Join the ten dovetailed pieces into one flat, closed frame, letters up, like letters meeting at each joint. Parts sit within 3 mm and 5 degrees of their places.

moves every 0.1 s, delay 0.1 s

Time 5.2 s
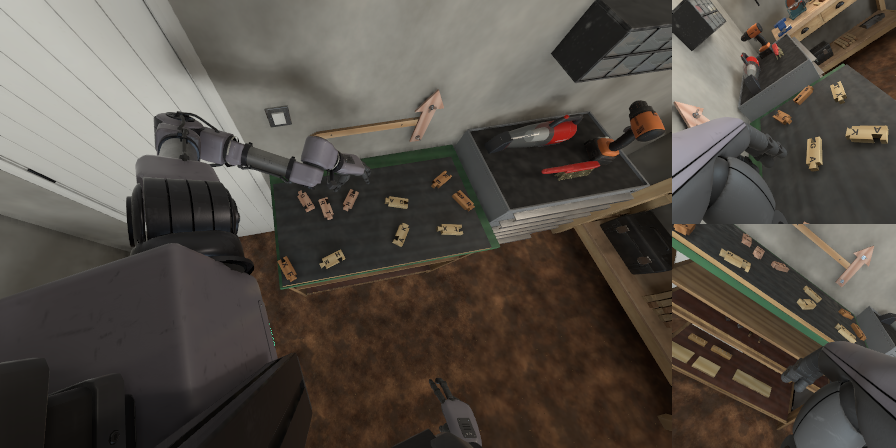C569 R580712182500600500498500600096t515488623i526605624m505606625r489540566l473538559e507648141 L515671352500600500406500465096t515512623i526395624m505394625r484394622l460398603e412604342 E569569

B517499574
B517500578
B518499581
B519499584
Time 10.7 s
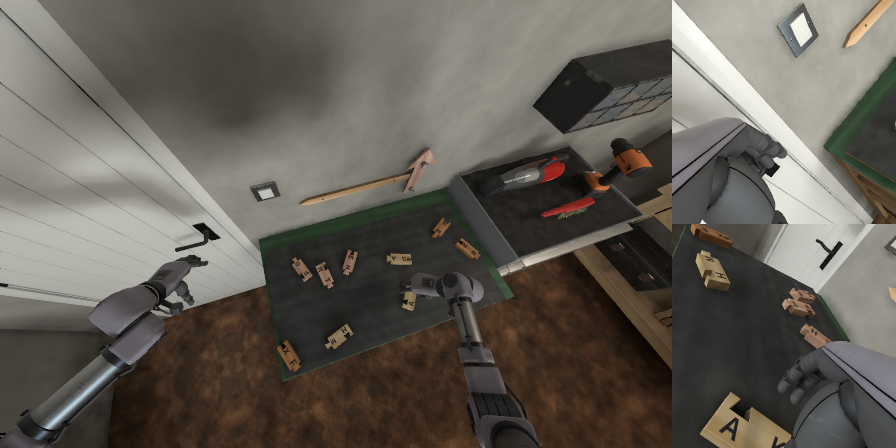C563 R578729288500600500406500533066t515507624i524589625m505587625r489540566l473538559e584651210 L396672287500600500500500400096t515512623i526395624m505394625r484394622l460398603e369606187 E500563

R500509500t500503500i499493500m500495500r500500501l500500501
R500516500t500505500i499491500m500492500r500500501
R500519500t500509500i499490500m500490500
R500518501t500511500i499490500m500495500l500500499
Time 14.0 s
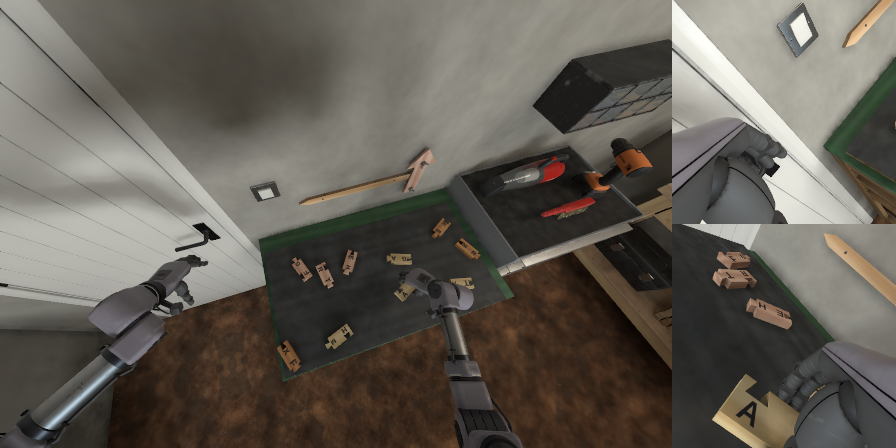C563 R572728295500600500441500581040t515519624i523573625m505574625r488543555l472540551e573655202 L396672287500600500500500400096t515512623i526395624m505394625r484394622l460398603e369606187 E500563

R490505512500531499500
R490507512500531499500
R491507512501529499500
R491507511501525499500
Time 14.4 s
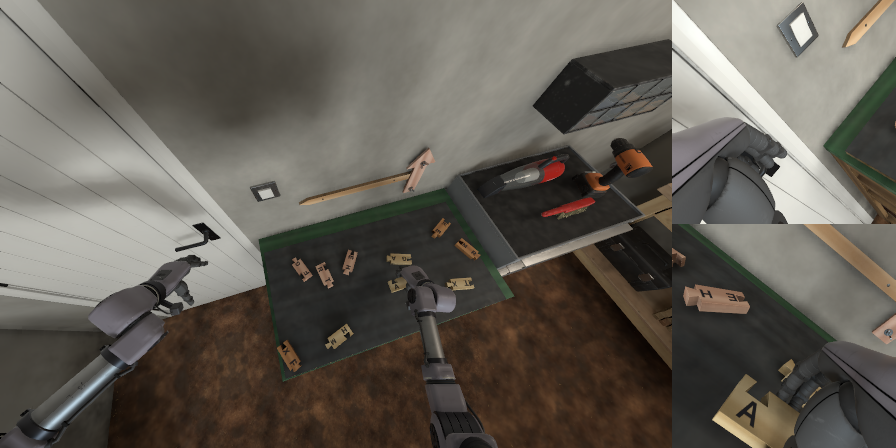C563 R568730300499600499481501598040t515519624i523573625m505574625r488543555l472540551e559656202 L396672287500600500500500400096t515512623i526395624m505394625r484394622l460398603e369606187 E500563

R493505508500519499500
R495504506500514499500
R497503504500509500500
R498502502500505500500
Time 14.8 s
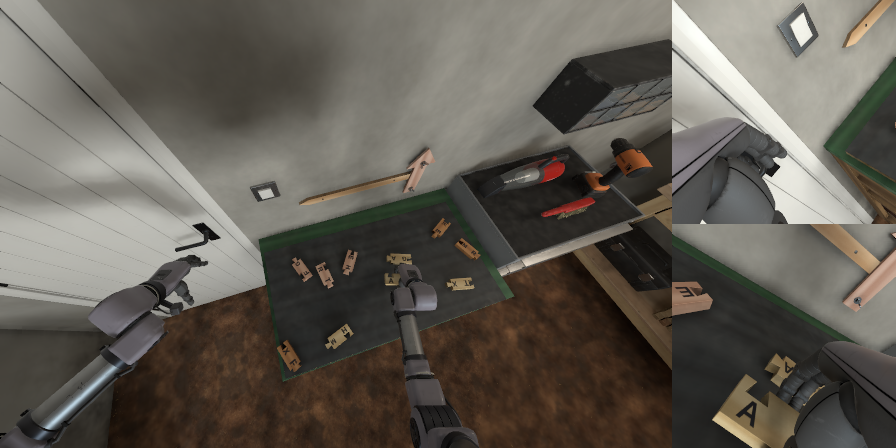C563 R565732303500600500506500600040t515519624i523573625m505574625r488543555l472540551e553656204 L396672287500600500500500400096t515512623i526395624m505394625r484394622l460398603e369606187 E500563

hold
hold
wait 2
R499501500
R499503500
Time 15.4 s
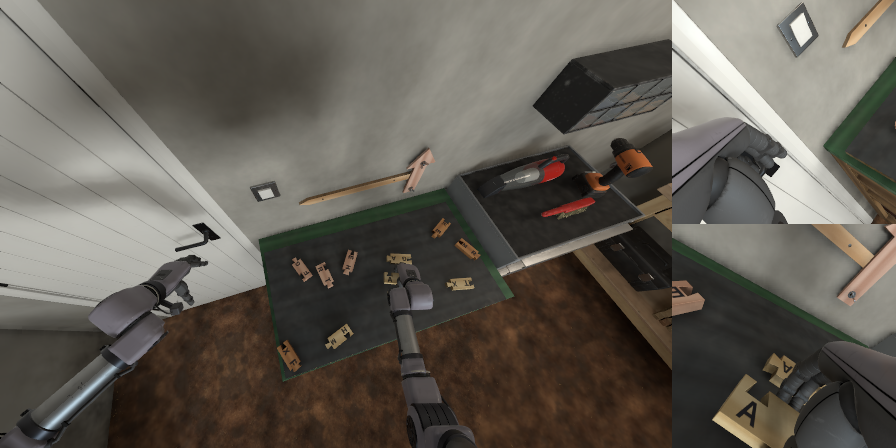C563 R565733303500600500509500600040t515519624i523573625m505574625r488543555l472540551e552656205 L396672287500600500500500400096t515512623i526395624m505394625r484394622l460398603e369606187 E500563

R499504500
R500505500
R500506500
R500508500
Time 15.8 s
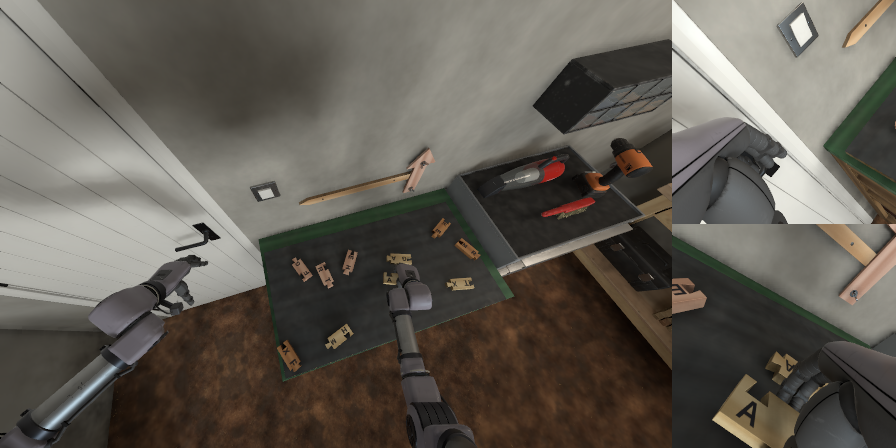C563 R565734303500600500509500600040t515519624i523573625m505574625r488543555l472540551e552656206 L396672287500600500500500400096t515512623i526395624m505394625r484394622l460398603e369606187 E500563

R500510500
R501510500
R501509500
R500505500
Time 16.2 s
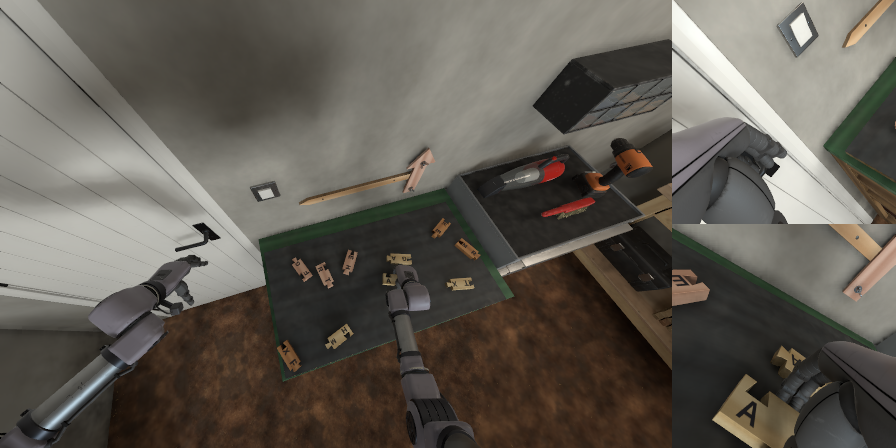C563 R565738303500600500509500600040t515519624i523573625m505574625r488543555l472540551e553656207 L396672287500600500500500400096t515512623i526395624m505394625r484394622l460398603e369606187 E500563

R500503500
hold
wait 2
R500500500t501506499i500497499m500497499
R500499500t500499500i500499500m500499500
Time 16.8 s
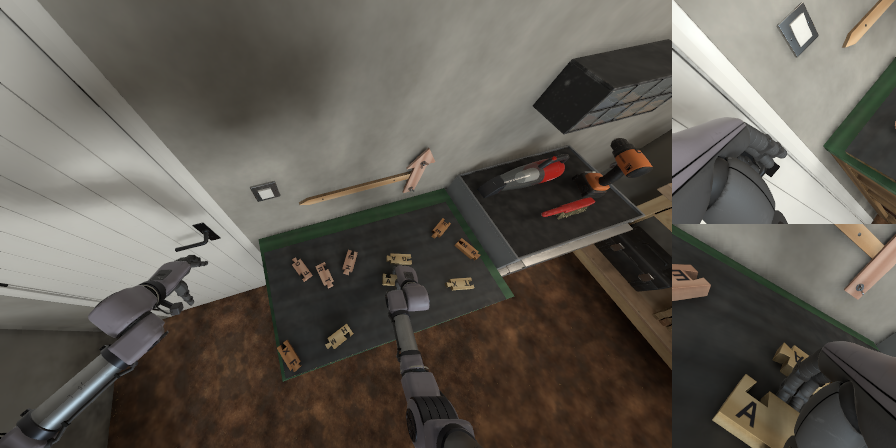C563 R565739303500600500509500600040t515519624i523573625m505574625r488543555l472540551e553656208 L396672287500600500500500400096t515512623i526395624m505394625r484394622l460398603e369606187 E500563

Ri500501500m500501500
R500497500
R500490500t500500499i500501500m500502500
R500482501t500499500i500502500
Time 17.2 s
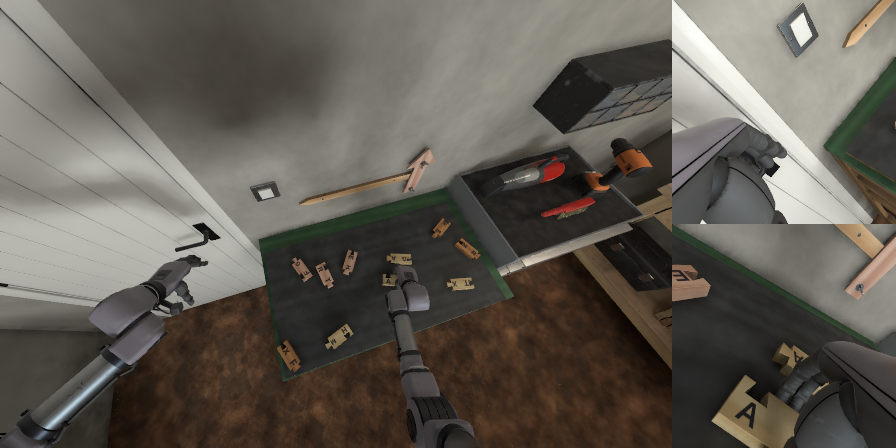C563 R565739303500600500509500600043t515517624i523575625m505575625r488543555l472540551e553656207 L396672287500600500500500400096t515512623i526395624m505394625r484394622l460398603e369606187 E500563

R502473509500499500500t500495500i500505500m500505500r500500501
R505470519t500492500i501509500m500508500r500498505l500499504
R510479534500498500500t500491500i501510500m500510500r500497506
R513495542500498500500r500498507l500499505
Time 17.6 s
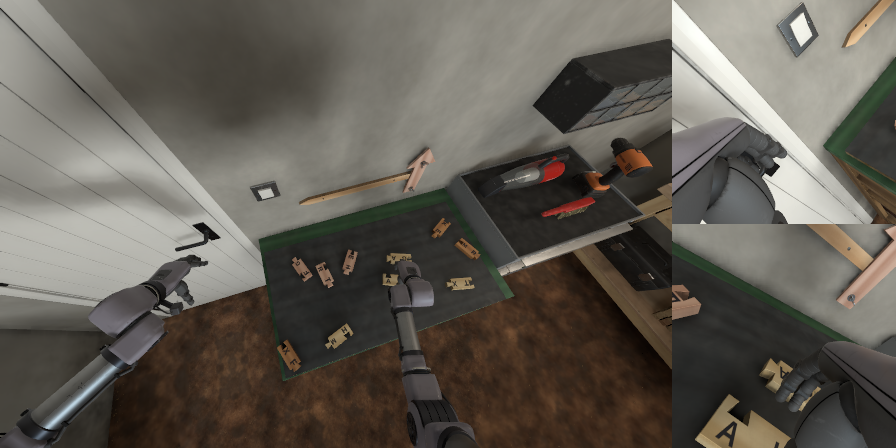C563 R566728308500600500508500600056t515511624i524582625m505581625r488541559l472539553e554656210 L396672287500600500500500400096t515512623i526395624m505394625r484394622l460398603e369606187 E500563

R513505541500498500500m500504500r500499505l500499504
R511507534500498500500r500500504l500499504
R507507522
R504505515
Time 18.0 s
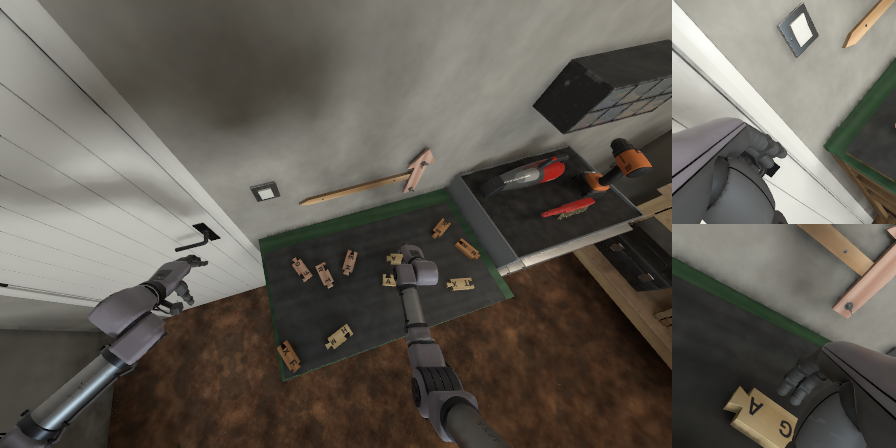C563 R571730324500600500505500600065t515506624i524586625m505587625r489540565l473538559e558653227 L396672287500600500500500400096t515512623i526395624m505394625r484394622l460398603e369606187 E500563

R502502507
hold
hold
R500501499
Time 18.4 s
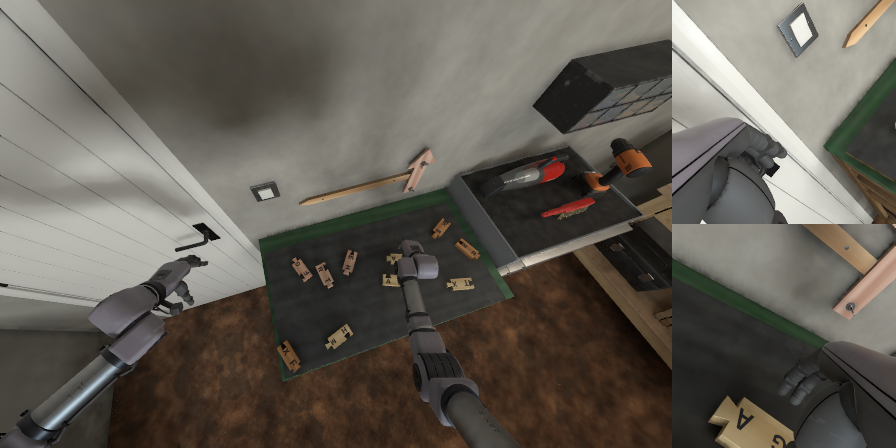C563 R572731327500600500505500600066t515506624i524586625m505587625r489540566l473538559e558652229 L396672287500600500500500400096t515512623i526395624m505394625r484394622l460398603e369606187 E500563

R500502500t500503500i500498500m500498500
R500507499t500507500i499494500m500495500
R501513499t500510500i499491500m500492500
R501517499t500511500i499490500m500490500
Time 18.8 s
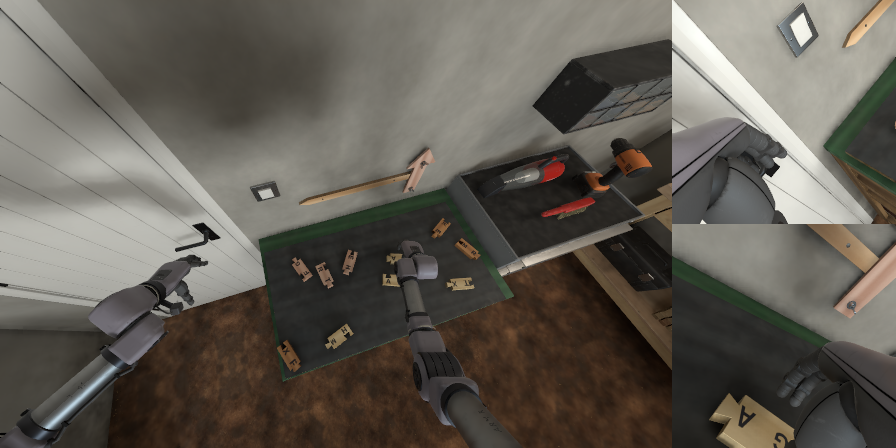C563 R572733326500600500505500600054t515512624i524581625m505582625r489540566l473538559e558652230 L396672287500600500500500400096t515512623i526395624m505394625r484394622l460398603e369606187 E500563

R500516500t500504500i500495500m500495500
R500513501t500503500i500495500m500495500
R500510500t500503500i500500501m500496500
R500505500
